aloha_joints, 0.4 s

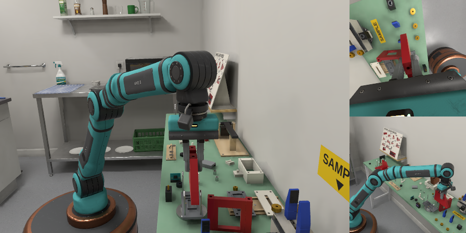R joints 44 32 46 0 102 -143, 694 -614 206, 0 0 -100, -99 -16 0, 18. Camera 760 -1205 490, -17 95 -26, 98 17 -3
[0.770, 0.553, 0.798, -0.001, 1.783, -2.502, 0.16]

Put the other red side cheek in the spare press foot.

[0.675, 0.320, 1.114, 0.001, 1.704, -2.407, 0.00]
